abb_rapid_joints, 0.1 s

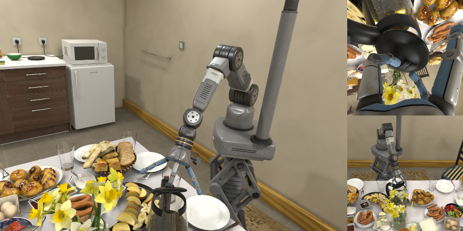R joints -59 43 97 63 7 -91, 279 486 248, 21 57 -80, -6 82 57, 28, tips 0 -21 111, 96 0 109, 0 21 111, -96 0 109. Torso joints 329. Camera 213 1132 749, 10 -92 -37, -99 -13 7
MoveAbsJ [-59.3,43.0,96.9,62.6,7.2,-90.7], vmax, fine, tool0;
g_MoveTo 28.4;
Set_thumb [0.0,-21.0,111.0];
Set_index [96.0,0.0,108.6];
Set_middle [0.0,20.8,111.4];
Set_ring [-96.0,0.0,108.6];
Set_torso [328.5];

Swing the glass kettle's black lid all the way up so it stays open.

MoveAbsJ [-59.2,43.6,96.9,74.0,7.2,-100.6], vmax, fine, tool0;
g_MoveTo 28.6;
Set_thumb [0.0,-21.0,111.1];
Set_index [95.9,0.0,108.7];
Set_middle [0.0,21.8,110.7];
Set_ring [-95.9,0.0,108.7];
